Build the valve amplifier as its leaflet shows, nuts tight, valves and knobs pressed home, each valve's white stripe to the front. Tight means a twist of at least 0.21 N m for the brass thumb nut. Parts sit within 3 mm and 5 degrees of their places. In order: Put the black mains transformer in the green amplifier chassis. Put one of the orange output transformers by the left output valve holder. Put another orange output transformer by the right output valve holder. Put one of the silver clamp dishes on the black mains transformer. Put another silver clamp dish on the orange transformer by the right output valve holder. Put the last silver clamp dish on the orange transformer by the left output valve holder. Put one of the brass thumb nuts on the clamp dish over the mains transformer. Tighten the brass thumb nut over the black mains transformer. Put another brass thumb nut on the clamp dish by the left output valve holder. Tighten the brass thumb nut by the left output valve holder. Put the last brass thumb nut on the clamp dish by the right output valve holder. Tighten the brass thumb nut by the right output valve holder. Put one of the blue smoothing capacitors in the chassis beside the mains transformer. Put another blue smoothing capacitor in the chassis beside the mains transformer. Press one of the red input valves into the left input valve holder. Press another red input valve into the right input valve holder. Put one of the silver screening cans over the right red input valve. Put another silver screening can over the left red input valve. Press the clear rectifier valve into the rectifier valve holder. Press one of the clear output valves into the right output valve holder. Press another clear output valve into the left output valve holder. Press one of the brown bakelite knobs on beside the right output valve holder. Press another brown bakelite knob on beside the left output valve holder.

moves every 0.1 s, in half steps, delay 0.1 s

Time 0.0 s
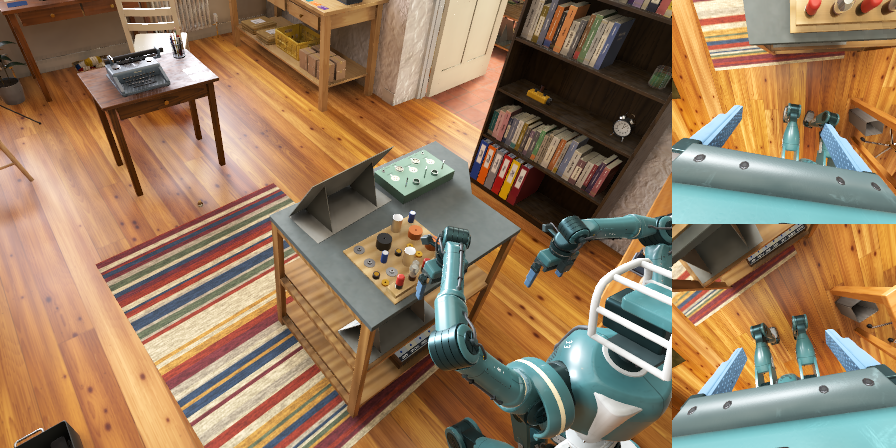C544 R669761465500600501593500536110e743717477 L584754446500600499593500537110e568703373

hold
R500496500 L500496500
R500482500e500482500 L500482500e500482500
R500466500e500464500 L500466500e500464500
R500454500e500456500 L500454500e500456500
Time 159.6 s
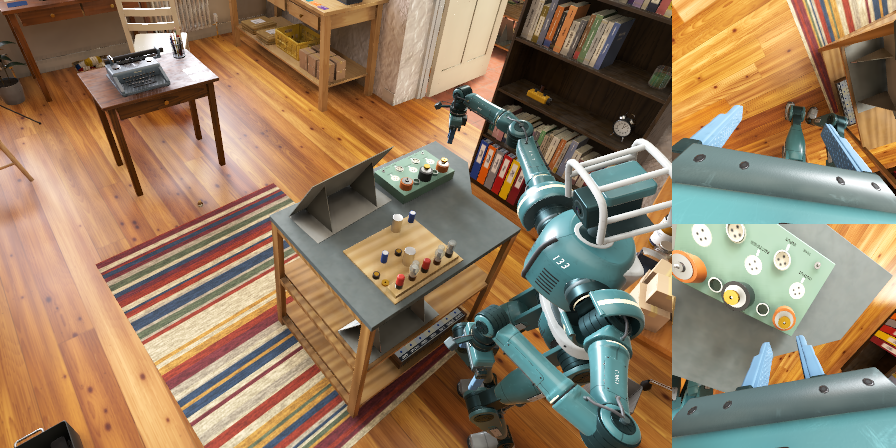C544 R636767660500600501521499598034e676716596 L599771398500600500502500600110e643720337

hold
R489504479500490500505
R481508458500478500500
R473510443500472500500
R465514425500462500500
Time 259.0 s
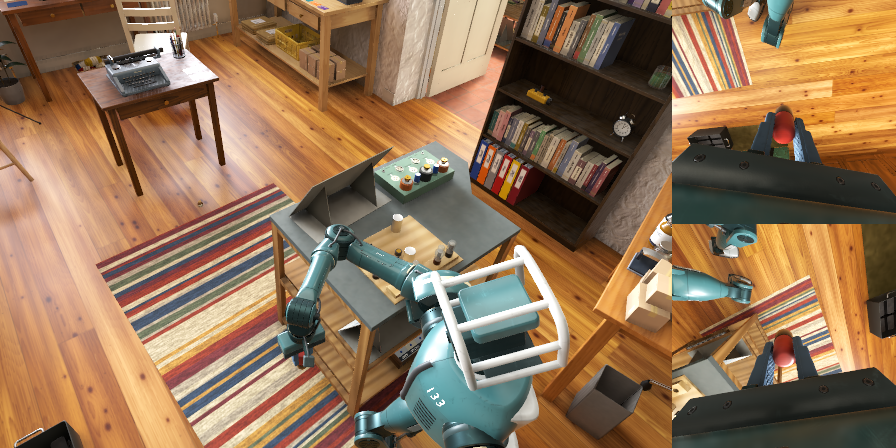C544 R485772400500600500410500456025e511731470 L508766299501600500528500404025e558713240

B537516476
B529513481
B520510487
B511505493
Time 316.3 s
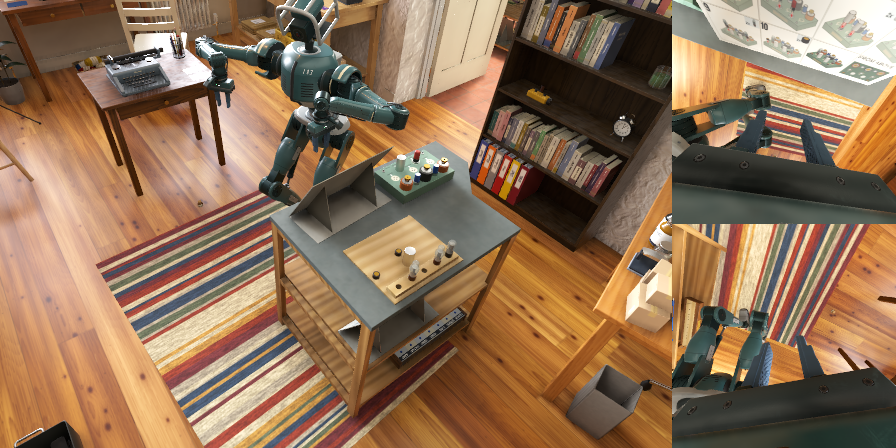C544 R380770711501600501403500525034e350731778 L493769637500600500428500431048e567728636

B568471523
B567471523
B566471522
B565472522
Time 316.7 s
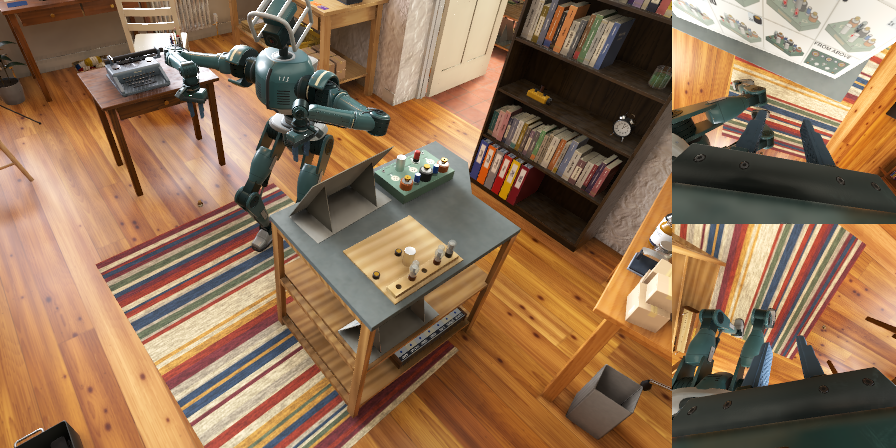C544 R352770683501600501402500517034e314731743 L471769618500600500433500425048e543728621

B564472521
B561473521
B559474520
B557475519
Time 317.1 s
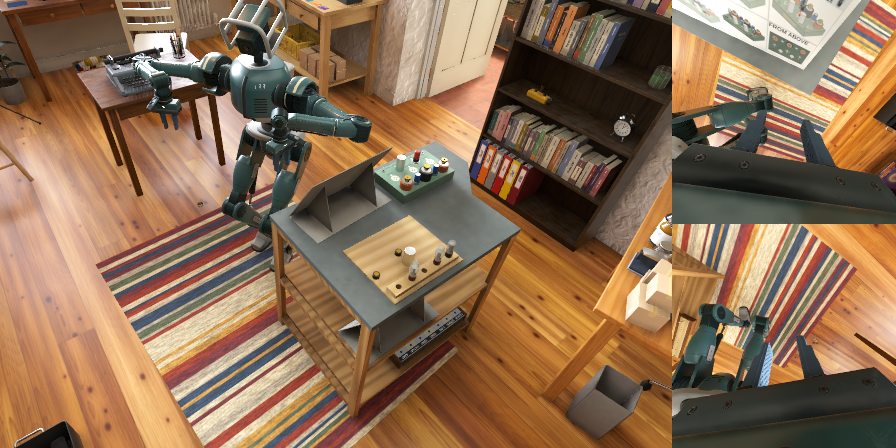C544 R333770661501600501401500512034e295731723 L456769603500600500438500422048e529728611

B554477518
B550478517
B547479516
B544480515
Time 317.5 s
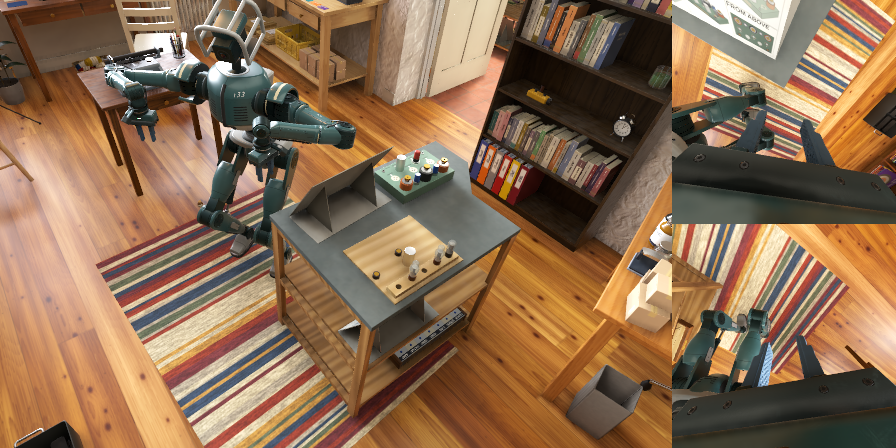C544 R317770638500600501400500506034e275731698 L442769587500600500442500418048e515728600

B540482513
B536484512
B532486511
B528488510
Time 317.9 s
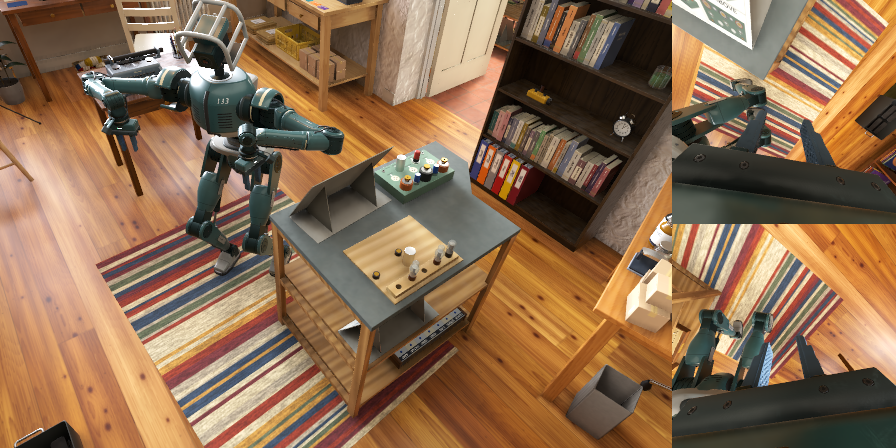C544 R304770621500600501400500502034e260731679 L432769575500600500446500416048e504728591

B523490508
B519492506
B514493504
B509495503
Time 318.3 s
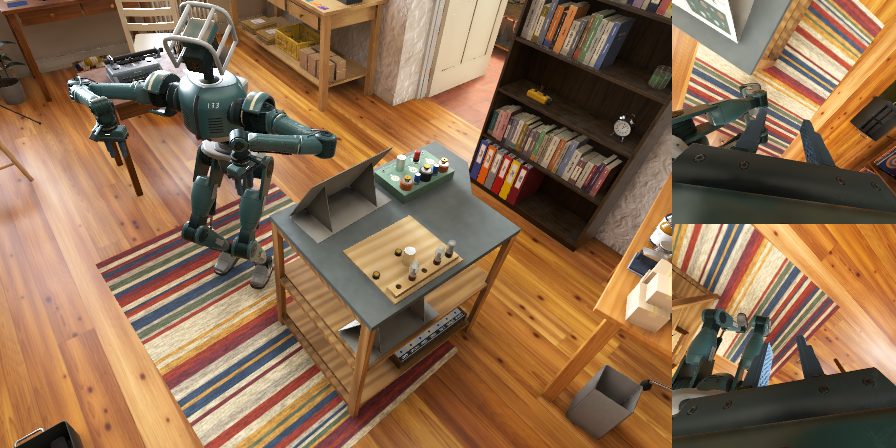C544 R298770610500600501400500500034e252731667 L427769568500600500448500415048e498728585

B504498502
hold
hold
hold
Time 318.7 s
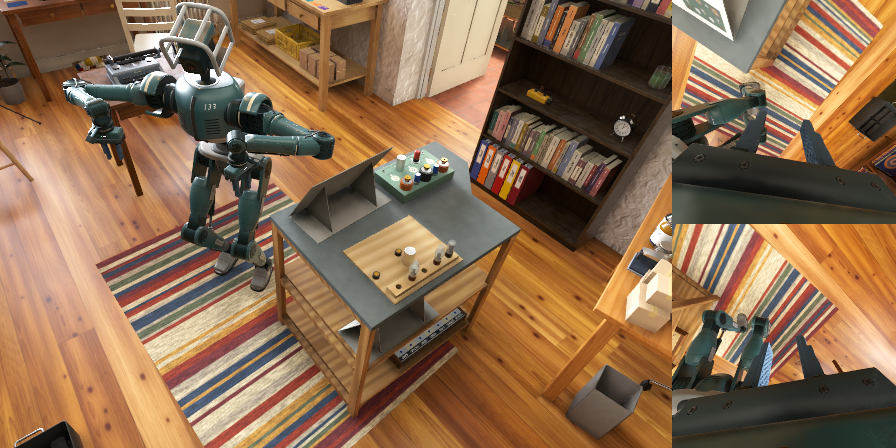C544 R297770608500600501400500499034e250731665 L426769566500600500448500414048e497728584

hold
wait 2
B501500501
B504498505
B508496510
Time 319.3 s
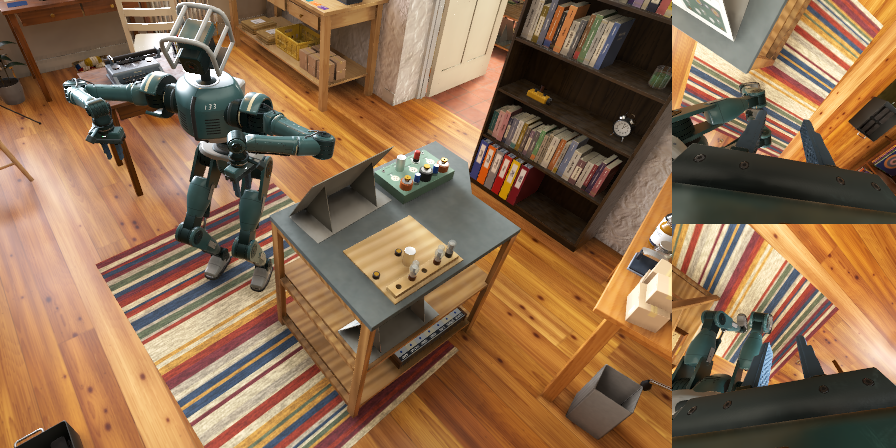C544 R297770608500600501400500499034e250731663 L426769566500600500448500414048e497728584

B513494514
B518493519
B522491524
B525490528
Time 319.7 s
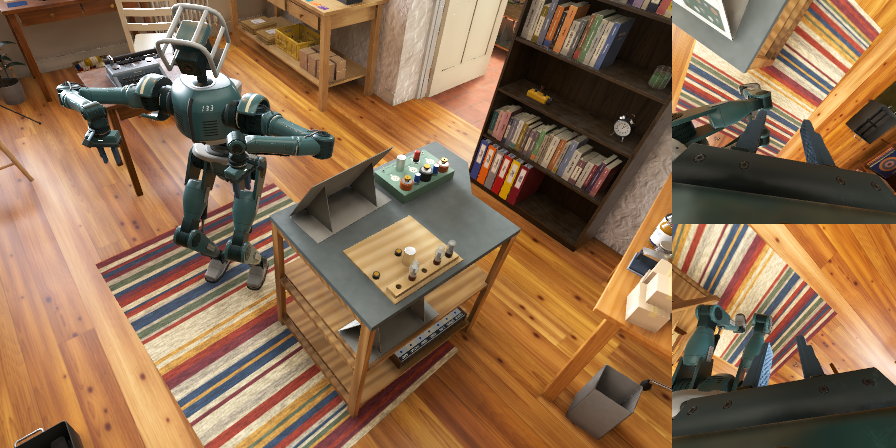C544 R295770600500600501400500495034e246731654 L426769563500600500452500412048e496728584

B529488532
B533486537
B537485541
B541484545
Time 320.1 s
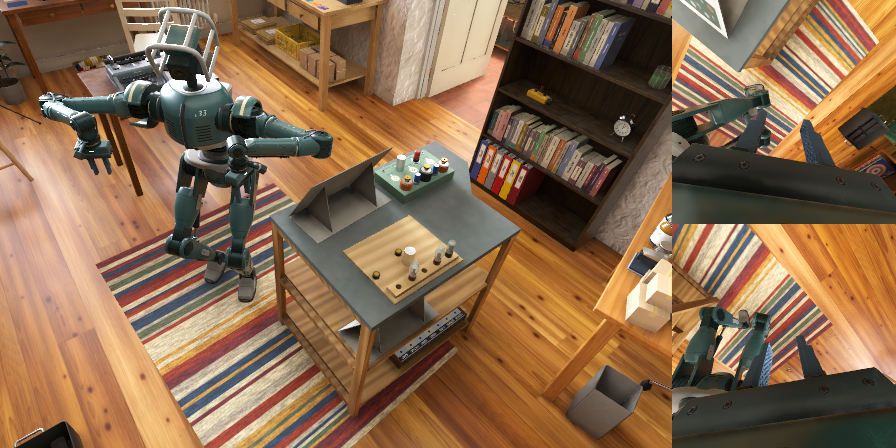C544 R293770581500600501401500485034e239731631 L427769557500600500461500408048e495728585

B545483548
B548482552
B551481556
B553479559
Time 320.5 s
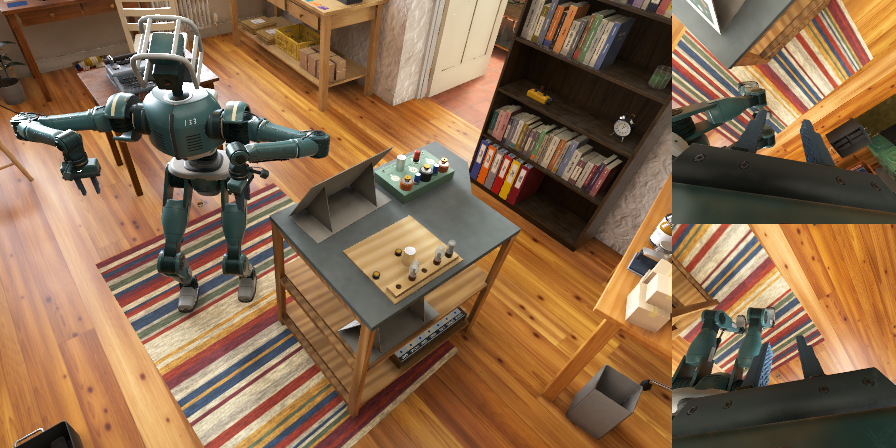C544 R293770552500600501404500471034e233731593 L429769548500600500474500403048e492728585

B556478562
B559478564
B562478567
B564477569
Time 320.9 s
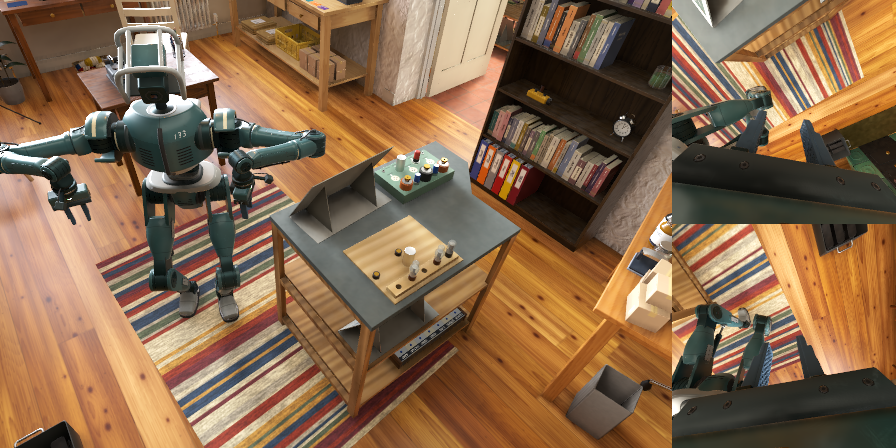C544 R301770511500600501413500451034e234731532 L434769536500600500495500400048e488728586

B565476571
B566475573
B568475575
B569475576
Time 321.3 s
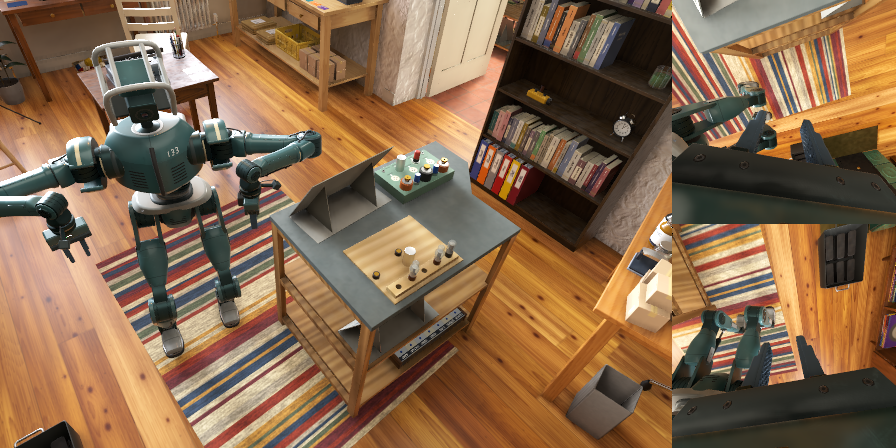C544 R315770476500600501423500436034e244731490 L442769526500600500514500401048e485728585

B570475576
B571475576
B571474577
B570474577
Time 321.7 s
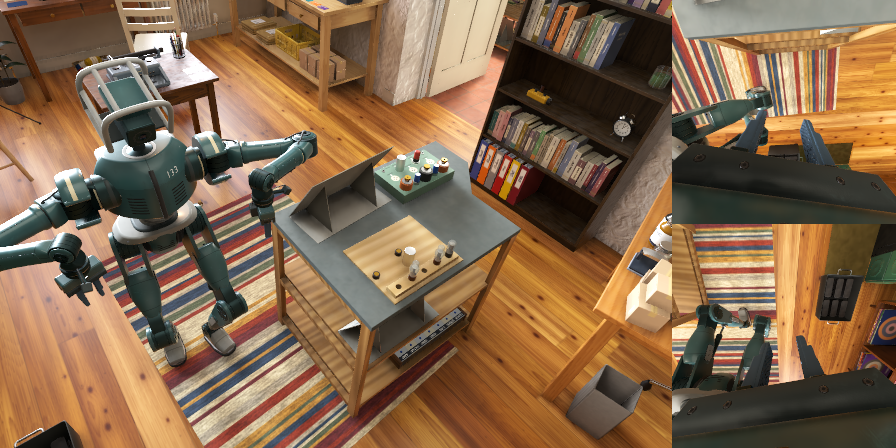C544 R341770438500600501440500420034e268731436 L453769516500600500537500407048e482728584

B570475576
B569475575
B568475575
B567476574
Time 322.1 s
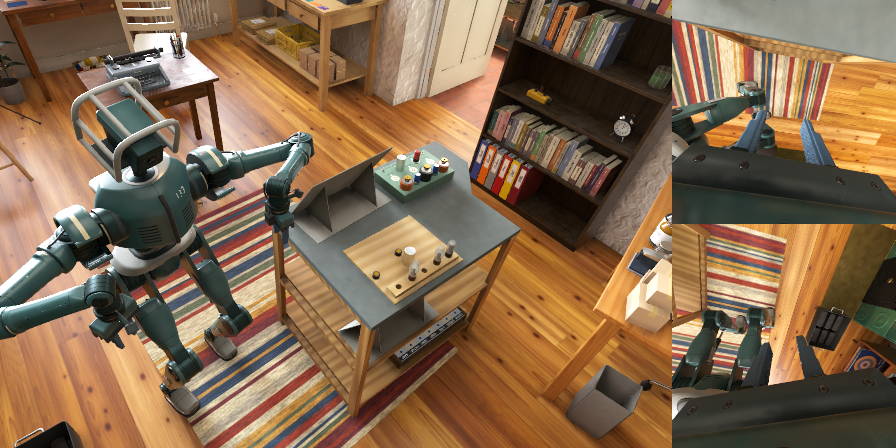C544 R375770407499600501461500408034e305731388 L466769509500600500557500418048e478728581

B566476572
B565476570
B562477568
B560478565
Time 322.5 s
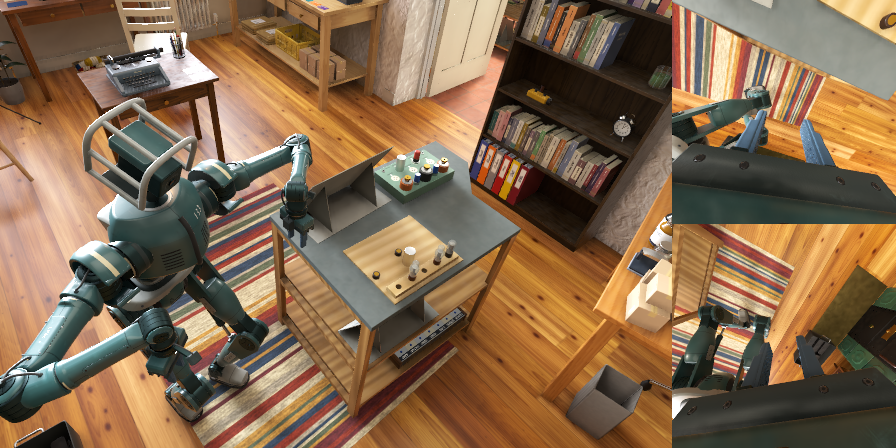C544 R418770384499600501484501401034e361731345 L481769505500600500576500435048e475728578

B557478563
B555479560
B552480557
B549481554
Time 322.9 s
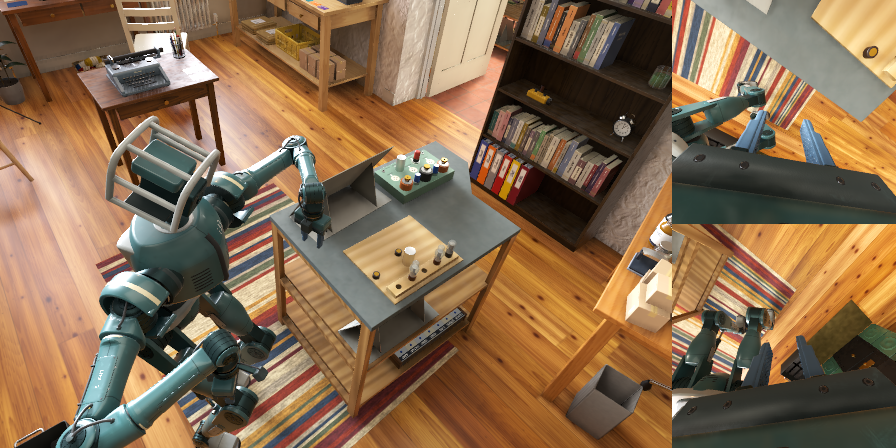C544 R454770374499600500503501400034e404731325 L494769504500600500587500450048e474728575

B545482550
B542484546
B539485542
B535486539
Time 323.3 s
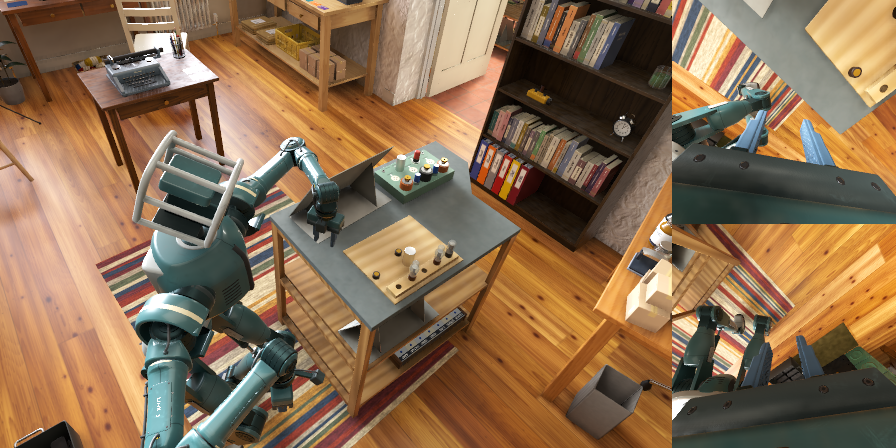C544 R484770371499600500518500402034e440731315 L503769505500600500593500463048e473728573

B531487535
B527489530
B523491525
B518492520
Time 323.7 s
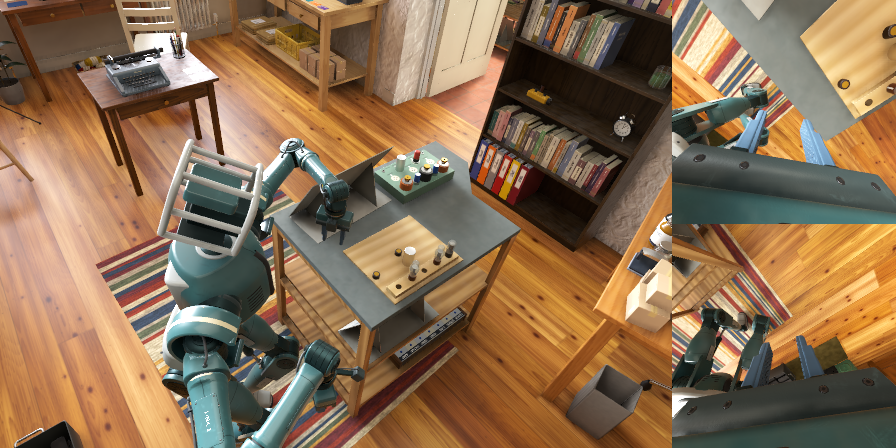C544 R504770371499600500528500404034e464731312 L509769507500600500596500473048e473728571

B514493516
B510495512
B506498507
hold
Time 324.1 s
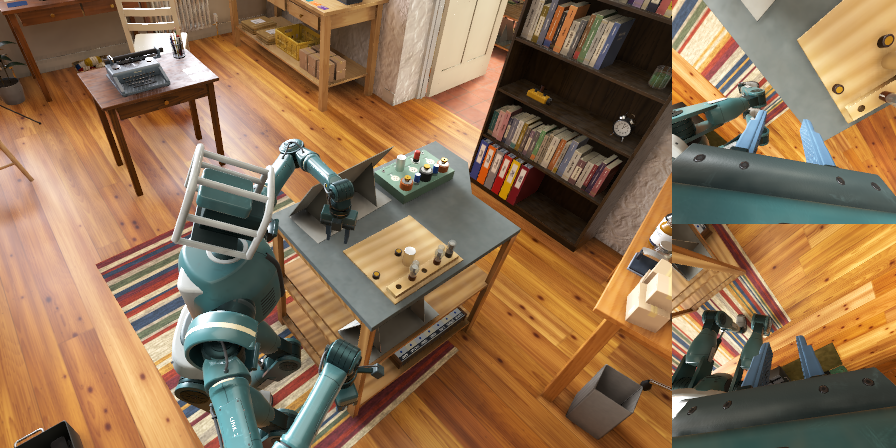C544 R512770372499600500532500405034e472731311 L512769508500600500597500477048e473728570

hold
hold
hold
hold
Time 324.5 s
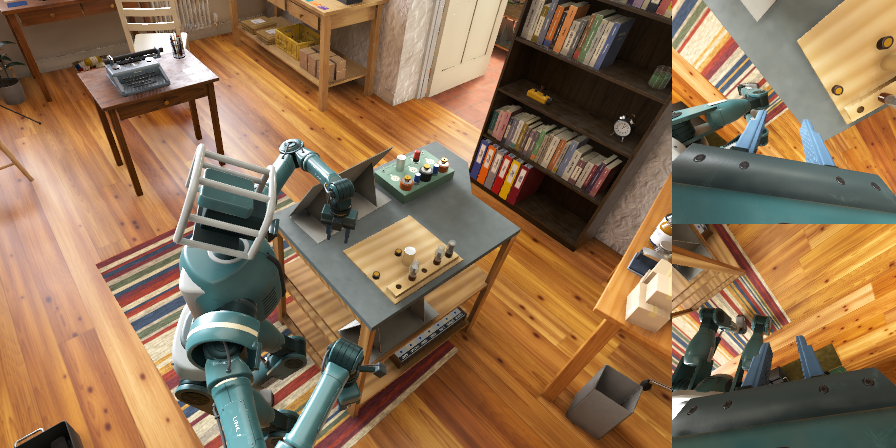C544 R512770372499600500532500405034e473731311 L512769508500600500597500477048e473728570

hold
B503498505
B509492518
B517485534
B525479549
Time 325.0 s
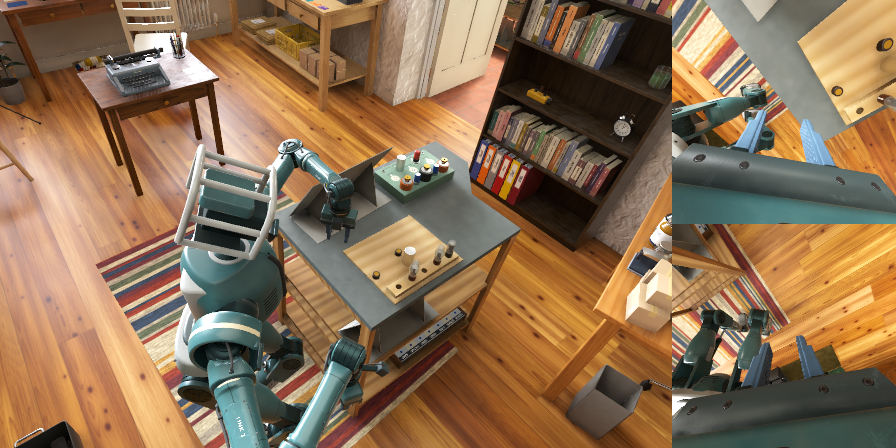C544 R515769373499600500534500406034e477731310 L512769509500600500598500480048e471728570

B531475559
B535472566
B536471570
B535472569
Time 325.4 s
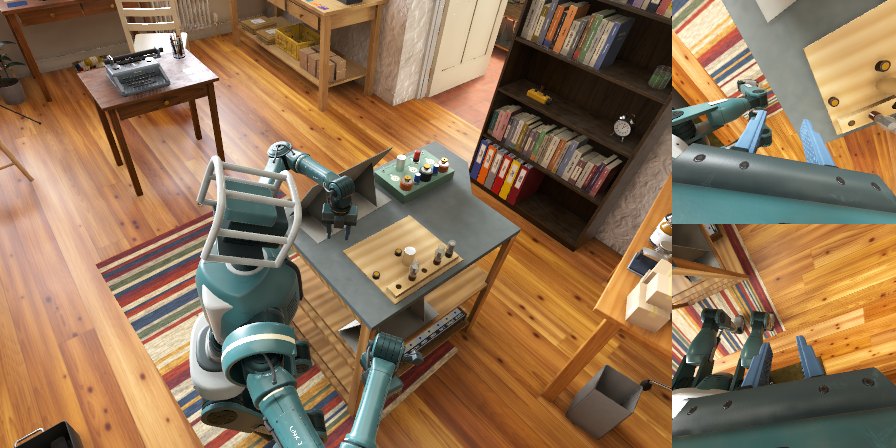C544 R539770378499600500550500413034e512731310 L512769511500600500600500496048e462728565

B533474563
B528478554
B521483542
B513489527
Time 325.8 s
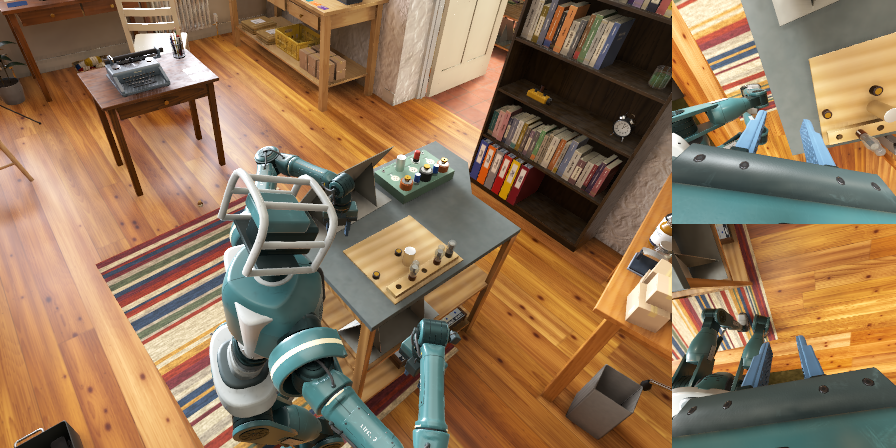C544 R566770389499600500567501425034e556731318 L512769514500600500598500517048e451728556

hold
hold
hold
hold
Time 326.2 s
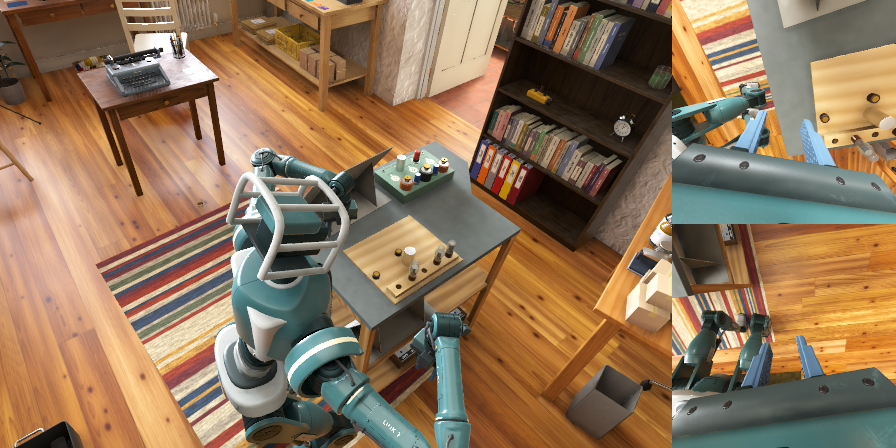C544 R569770392499600500569500428034e559731319 L512769515500600500598500520048e450728555

hold
L527508506500500500505
L556518510
L577526513
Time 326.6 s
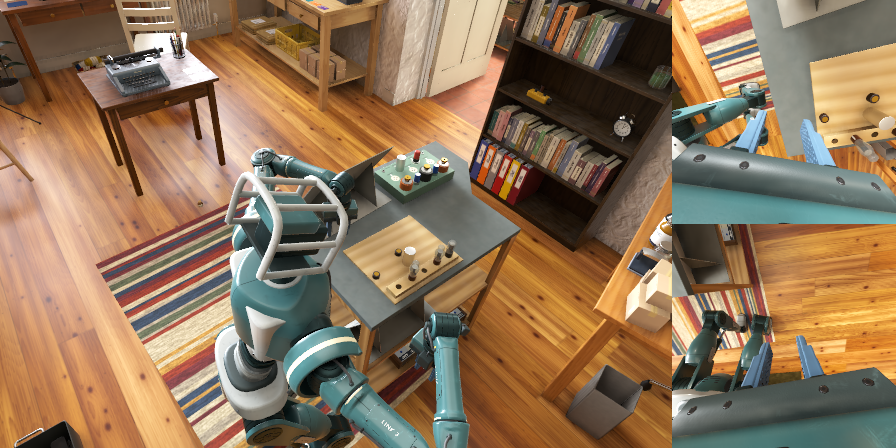C544 R569770392499600500569500428034e559731319 L516770516500600500598500520053e455728555

L587530517
L592530518
L594530518
L594532518e576502485
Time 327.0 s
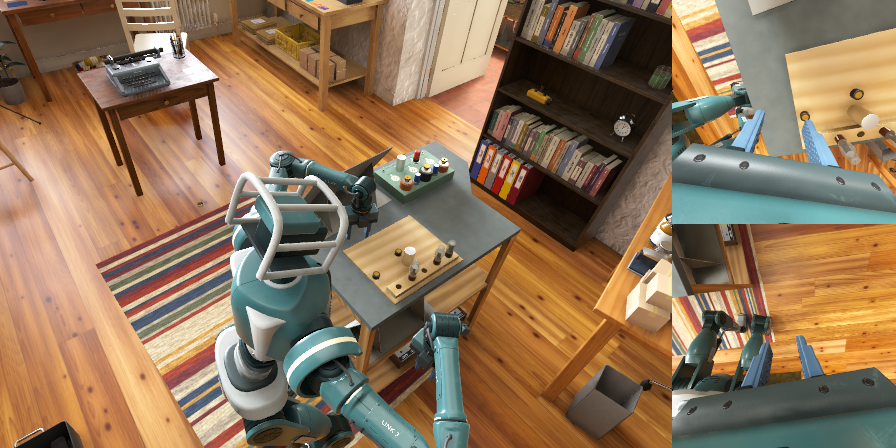C544 R569770392499600500569500428034e559731319 L532776518499600500598501520053e467730554

L594532518e573502482
L594528518
L594530518
L594530518
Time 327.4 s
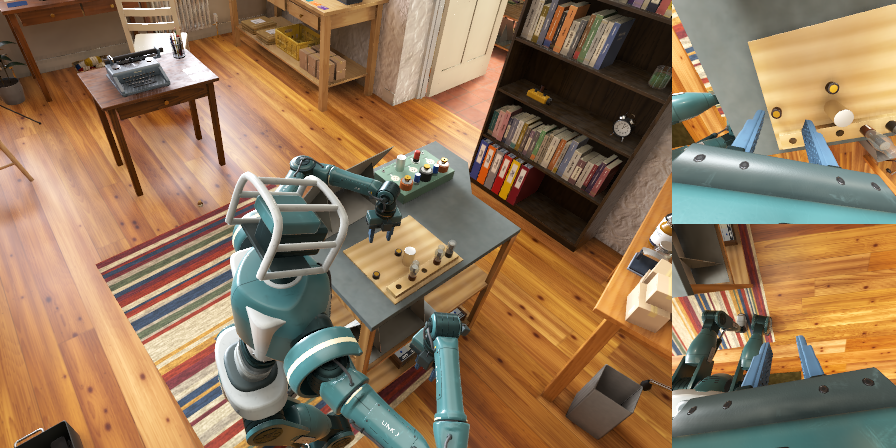C544 R569770392499600500569500428034e559731319 L553782522499600500598501520053e484731550

L593530517
L587528517
L577526516
L557524511
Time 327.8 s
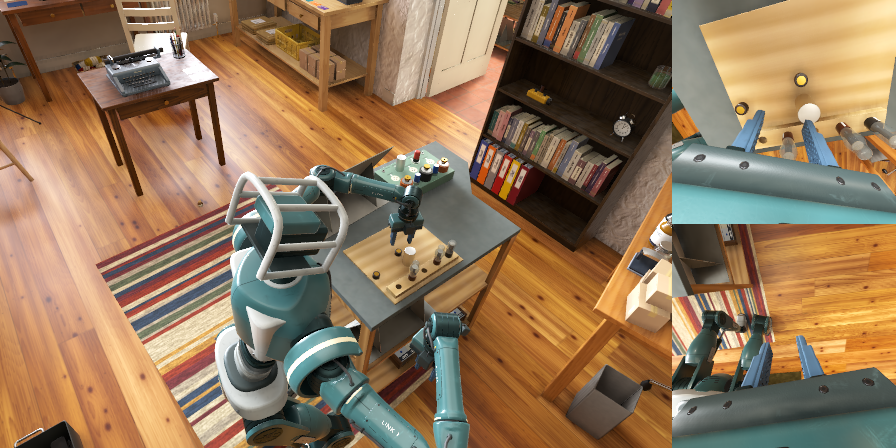C544 R569770392499600500569500428034e559731319 L575790525499600500598501521053e503735539

L534520507
L514512505
hold
hold
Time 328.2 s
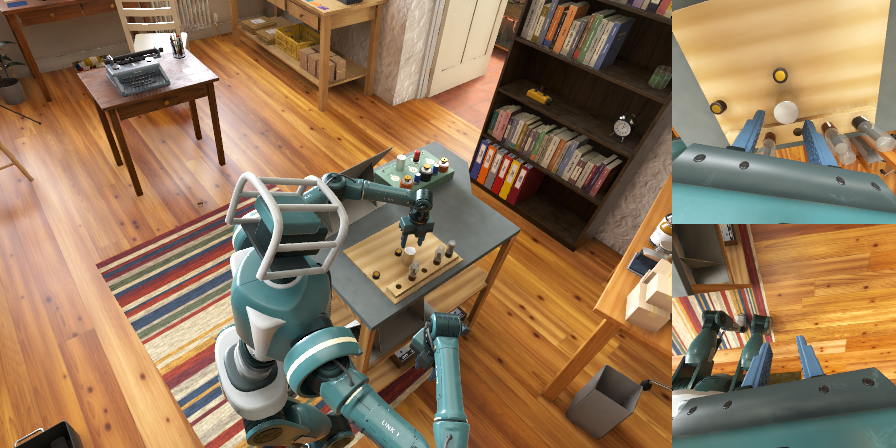C544 R569770392499600500569500428034e559731319 L581793526500600500598500521053e507736536

hold
hold
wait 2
L503520500
L504542498499500499500
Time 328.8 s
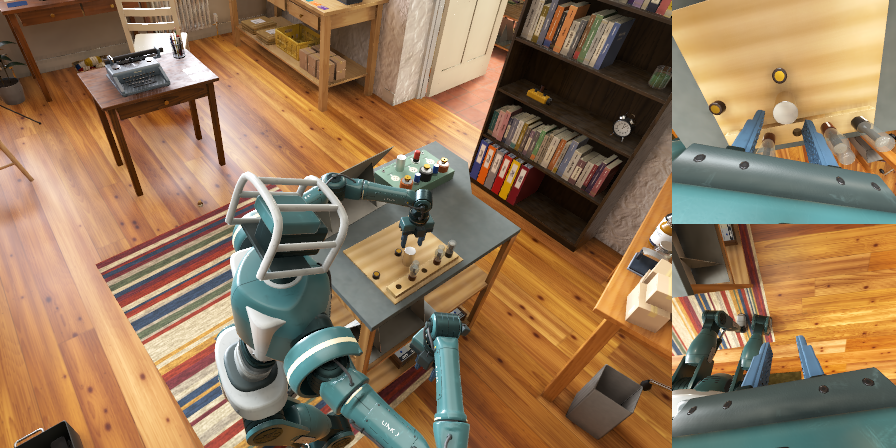C544 R569770392499600500569500428034e559731319 L582795527500600500598500521053e507737536

L503556500
L503556500
L501546499
L500534500
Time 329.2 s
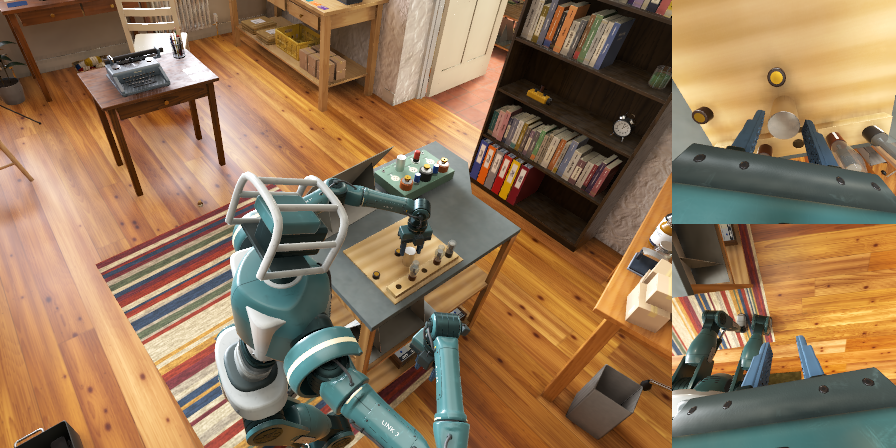C544 R569770392499600500569500428034e559731319 L582805526501600499598500521053e508741535

L499518501
hold
L500500500
hold
L500500500500500500483
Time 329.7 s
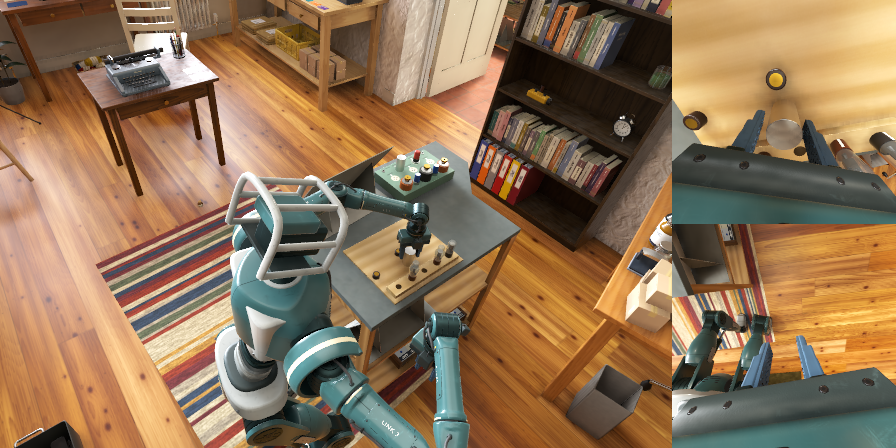C544 R569770392499600500569500428034e559731319 L582808526501600499598499521053e508743534

hold
hold
hold
hold
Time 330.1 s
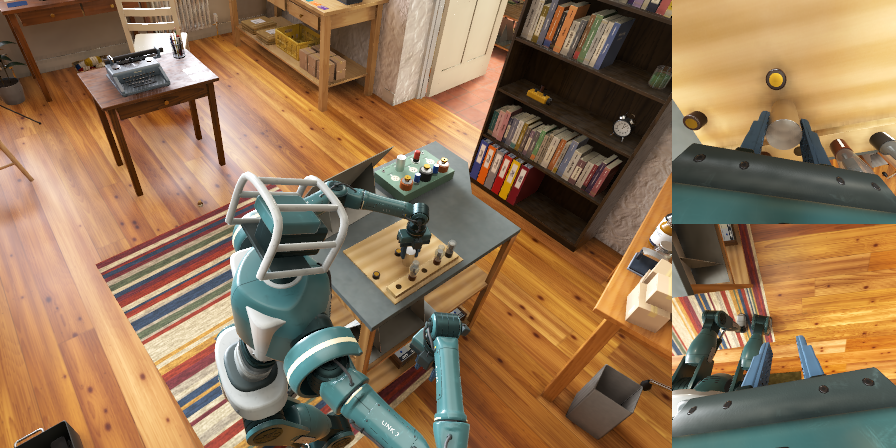C544 R569770392499600500569500428034e559731319 L582808526501600499598499521041e508743534

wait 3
L500470500
L499438499
L484416497
L466414493
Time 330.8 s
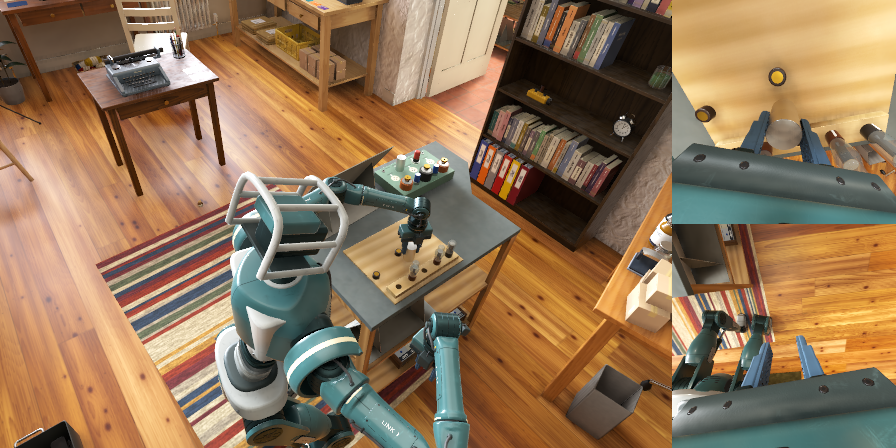C544 R569770392499600500569500428034e559731319 L581797526501600499598499521041e506738537

L441428490
L419446486
L406460485
L403464482
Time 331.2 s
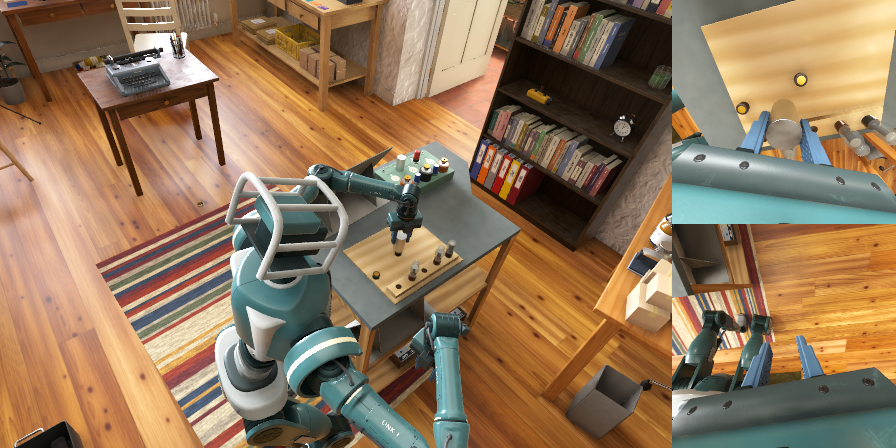C544 R569770392499600500569500428034e559731319 L567785524501600500598499520041e497734544

L403466482
L403466482
L403468482e423486522
L403468482e426486516
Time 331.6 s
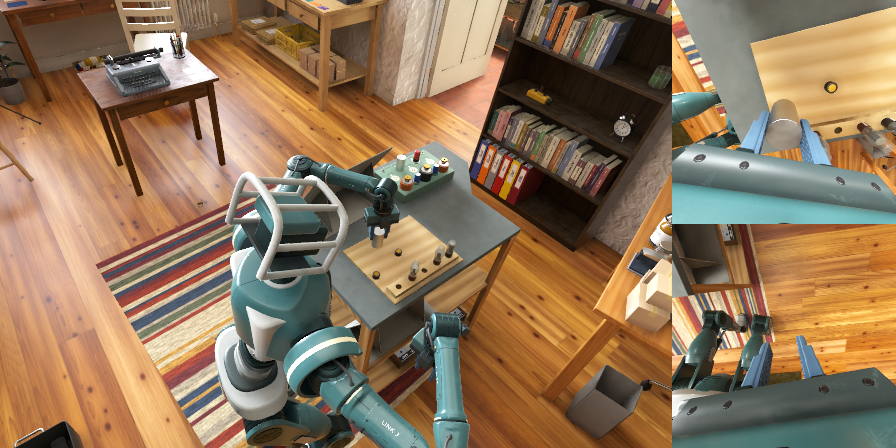C544 R569770392499600500569500428034e559731319 L546778521501600500598499520041e480731552

L403466482e424488512
L404466483e423490508
L408468482e427490504
L416472483
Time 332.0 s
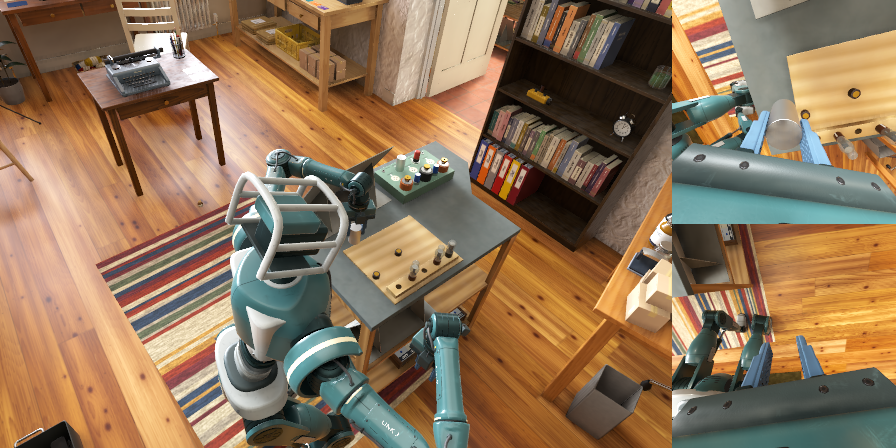C544 R569770392499600500569500428034e559731319 L523770517501600500598499520041e458728555

L436478488
L459486492
L480494498
L494498500
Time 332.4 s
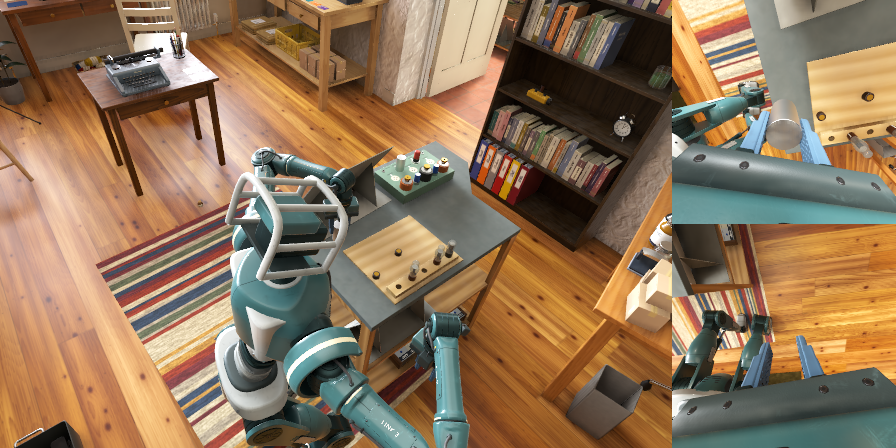C544 R569770392499600500569500428034e559731319 L513767516501600500598499520041e451728555

hold
hold
B500500502
B499500507
B499499515
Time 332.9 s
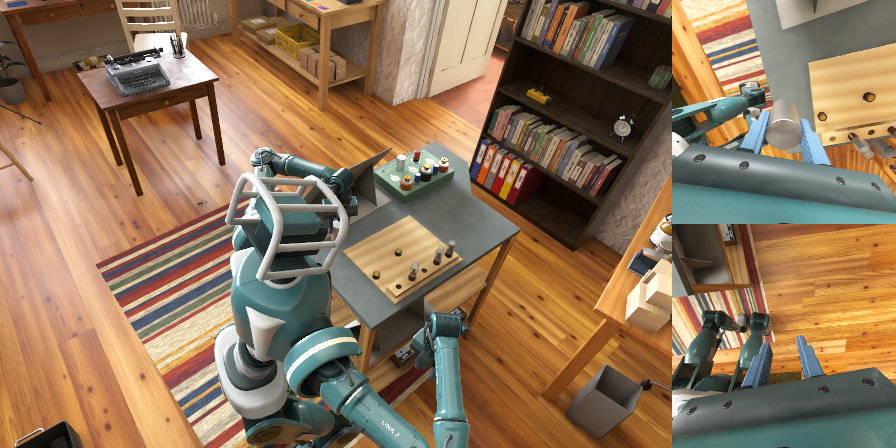C544 R569770392499600500569500428034e560731320 L512767516500600500598500521041e449728555

B499497523
B499496532
B498495539
B498495546
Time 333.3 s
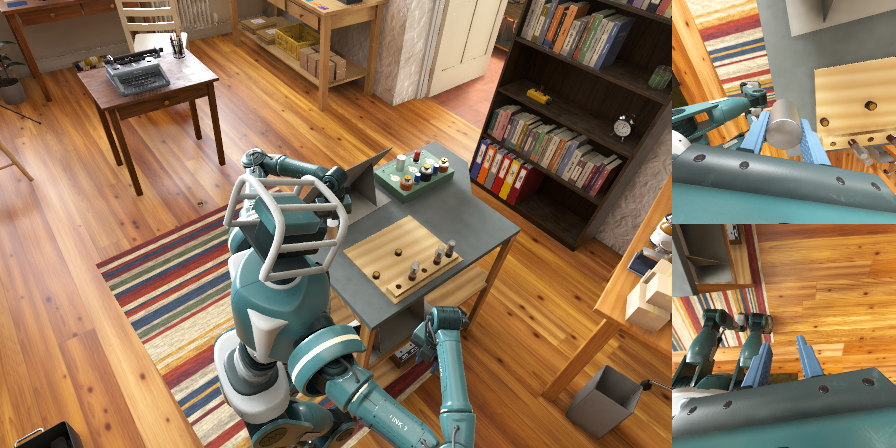C544 R571770398499600500574500432034e566731325 L506767517500600500596500527041e441728552

B498494553
B498494559
B498493564
B498492569
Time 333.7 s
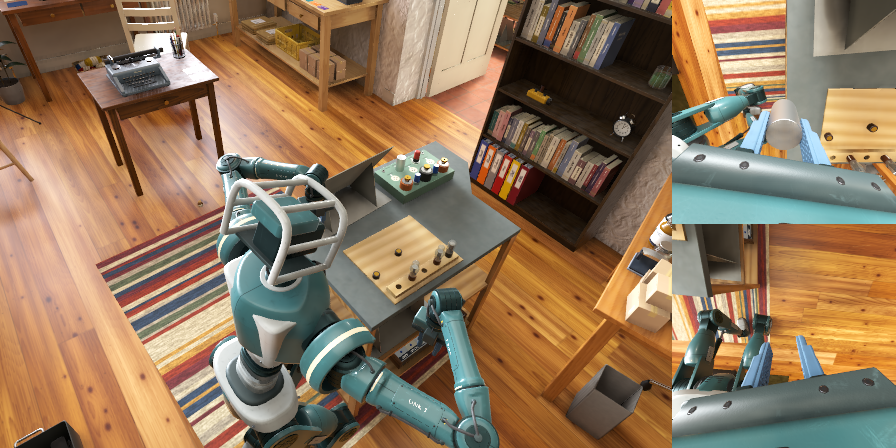C544 R574770413499600499585500447034e584731343 L488767520500600500590500544041e415728540

B497491573
B497491577
B497491580
L500500500 B498491581
